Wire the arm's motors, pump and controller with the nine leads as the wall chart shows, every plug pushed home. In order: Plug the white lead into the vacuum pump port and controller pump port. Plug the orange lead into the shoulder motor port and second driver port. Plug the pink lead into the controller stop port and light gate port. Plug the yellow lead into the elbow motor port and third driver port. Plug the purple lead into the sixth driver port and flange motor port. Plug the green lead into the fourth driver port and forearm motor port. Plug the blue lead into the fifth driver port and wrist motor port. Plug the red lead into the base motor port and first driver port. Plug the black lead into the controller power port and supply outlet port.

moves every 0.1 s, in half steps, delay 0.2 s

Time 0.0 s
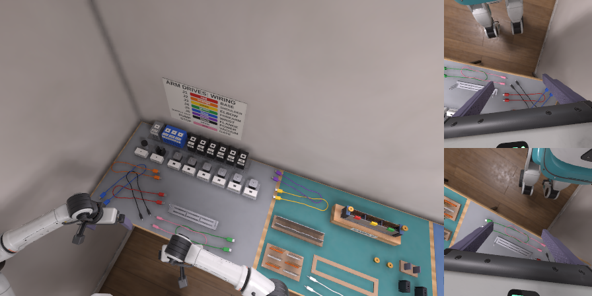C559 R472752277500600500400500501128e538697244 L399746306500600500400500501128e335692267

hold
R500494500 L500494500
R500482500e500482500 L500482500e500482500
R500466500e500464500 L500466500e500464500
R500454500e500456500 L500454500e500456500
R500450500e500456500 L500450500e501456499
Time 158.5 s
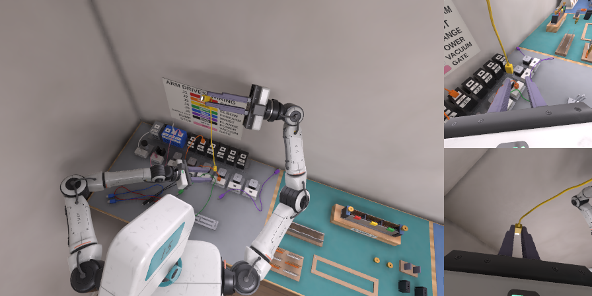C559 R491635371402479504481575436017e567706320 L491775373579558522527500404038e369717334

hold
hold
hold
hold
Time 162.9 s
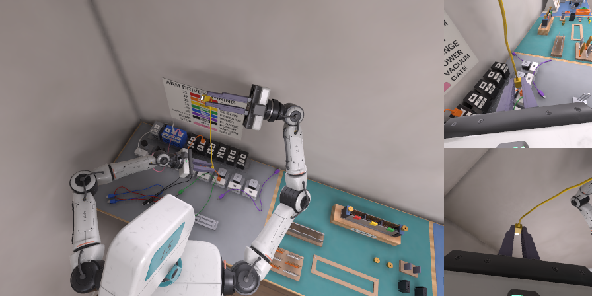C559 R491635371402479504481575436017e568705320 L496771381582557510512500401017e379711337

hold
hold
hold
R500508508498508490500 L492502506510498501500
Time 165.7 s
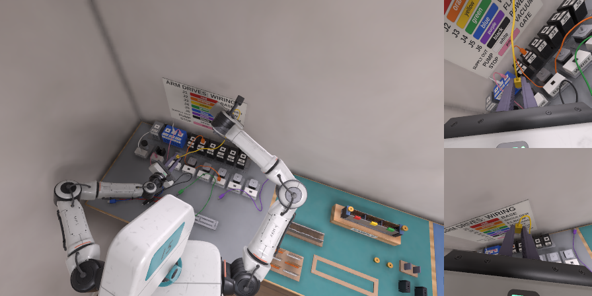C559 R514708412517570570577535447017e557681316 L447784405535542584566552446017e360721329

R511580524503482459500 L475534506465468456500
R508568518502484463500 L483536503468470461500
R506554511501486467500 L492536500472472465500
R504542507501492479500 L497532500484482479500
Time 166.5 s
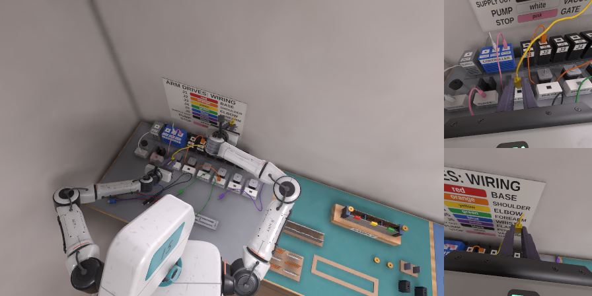C559 R517733418530559575593500463017e557688321 L442797407530557577593500463017e358729327

hold
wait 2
L499504501
L497508503497502500500
L499512501
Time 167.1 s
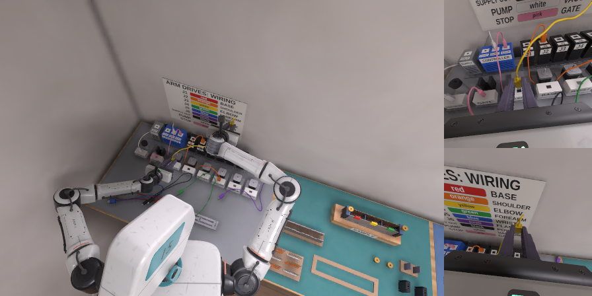C559 R517733418529559575593501463017e557688321 L442797407530556577593500463017e358730327

L499510501
L499512499
L500510500
L500512500
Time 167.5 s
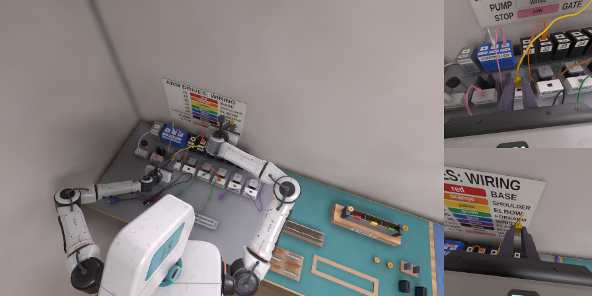C559 R517733418529559575593501463017e557688321 L441800407531557576593500462017e358730327

L500512500
L500510500
L500512500
L500514500
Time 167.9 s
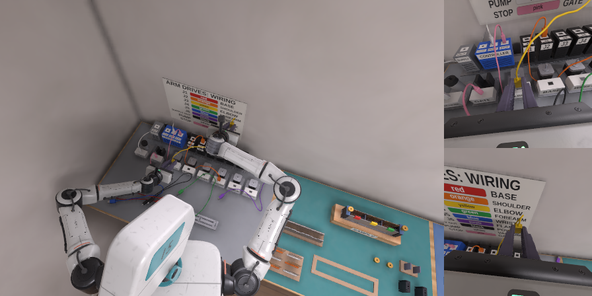C559 R517733417529559575593501463017e557688321 L441802407531557576593500462017e358732327

L500516500
L500520500
L500520500
L500524500
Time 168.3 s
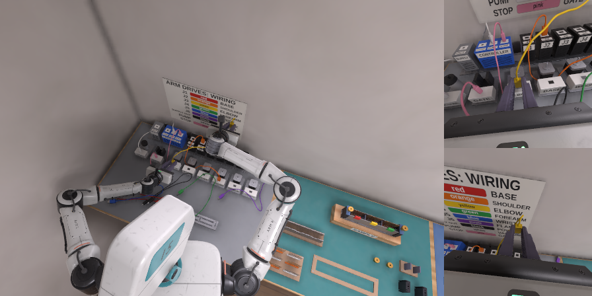C559 R517733417529559575593501463017e557688321 L441803407531557576593500462017e359733326

L500528500
L500530500
L500528500
L500532500
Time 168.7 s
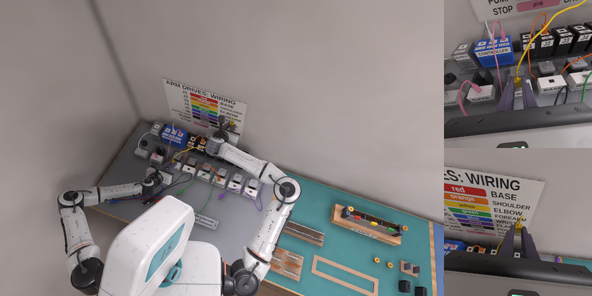C559 R517733417529559575593501463017e557688321 L441805407531556577593500462017e359735326

L500538500
L500542500
L500504503500500500500
L500504503
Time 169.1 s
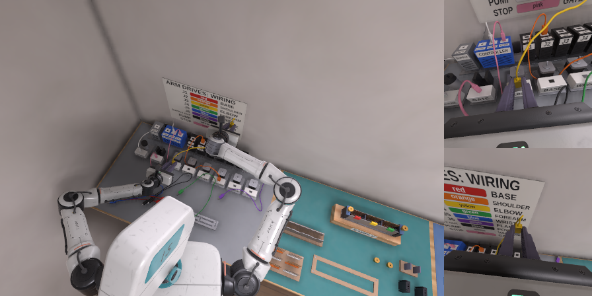C559 R517732417529559575593501463017e557688321 L441805407532554578593500462017e359736326

hold
hold
hold
hold
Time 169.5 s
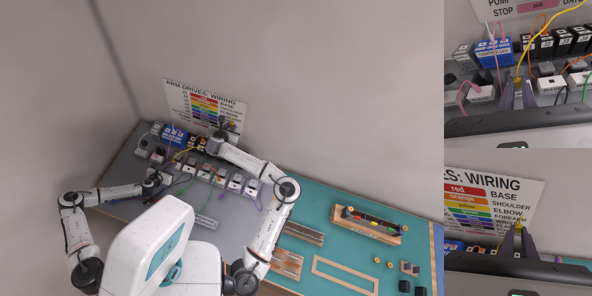C559 R517733417530559575593501463017e557688321 L441805407532554578593500462017e358736326

hold
hold
L500500500
hold
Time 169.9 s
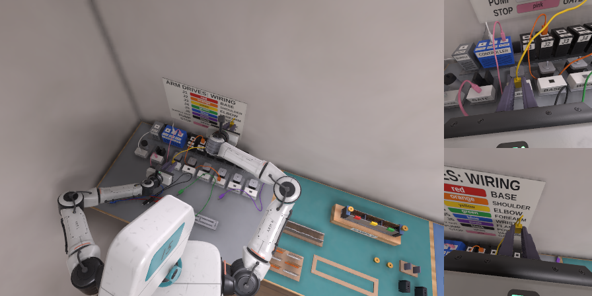C559 R517733417529559575593501463017e557688321 L441805407532554578593500462017e358736326

hold
hold
hold
L500500500500500500510
hold
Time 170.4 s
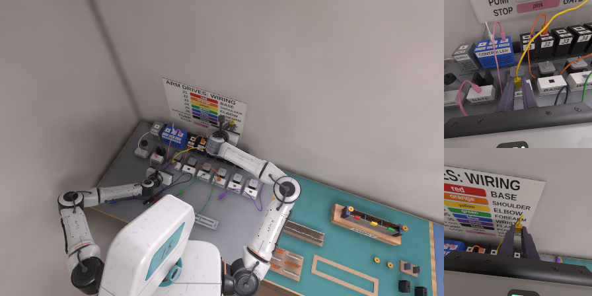C559 R517733418529559575593501463017e557688321 L441805407532554578593500462017e358736326

hold
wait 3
L498494496
L493480487
L485458475499500501500
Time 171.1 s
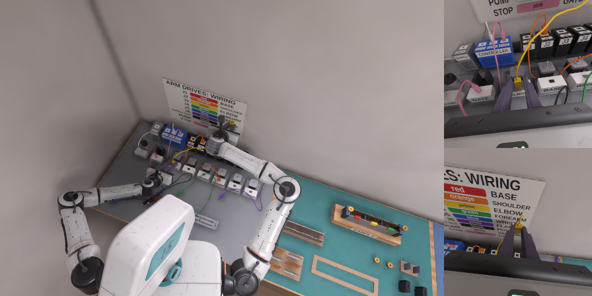C559 R517733418529559575593501463017e557688321 L441805407532555578593500462027e358736325

L481432462
R491504497 L476416458
R474514495 L471408461
R450528491 L465406470
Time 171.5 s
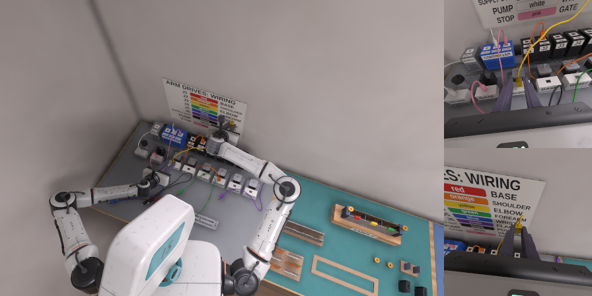C559 R517733418529559575593501463017e556688321 L438793400531555577593500462027e350727321

R425542486 L464406477
R409548483 L463406478
R405550481 L458406477
R406552480e422514528 L456406477
